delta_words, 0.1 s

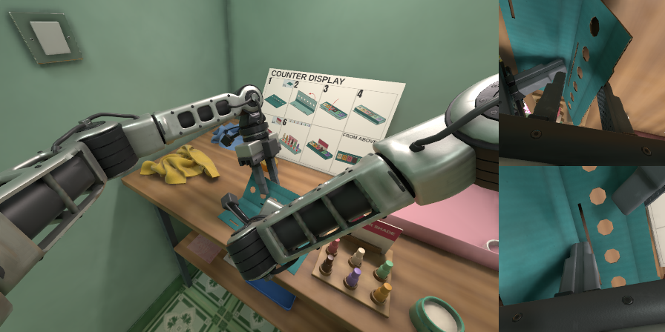R 57 382 317, 25 59 77, 45 -77 45, 0. L 50 329 376, 28 90 -35, 64 10 76, 38. Base. Camera 398, 0 58 81, 100 0 0

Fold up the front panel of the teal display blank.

R down 18 tipnear 2 tipleft 1 open 1 L right 2 down 3 away 5 tipnear 1 cw 1 close 21 B500500500
